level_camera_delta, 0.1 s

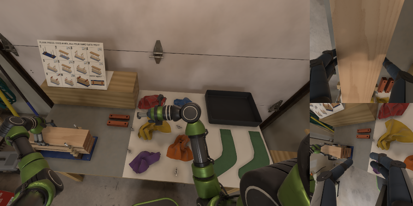R -43 606 376, -53 79 33, 85 50 16, 40, tips 0 -29 146, 12 28 147, -12 28 147. L -607 812 389, 3 100 0, 9 0 100, 93, tips 0 54 145, 12 -57 146, -12 -57 146. Base. Camera 977, 0 79 61, 100 0 0

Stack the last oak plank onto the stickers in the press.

R500500499500500500499t500500500i500500500m500500500 L501501499500500500485t500461494i500536497m500534498 B500500500
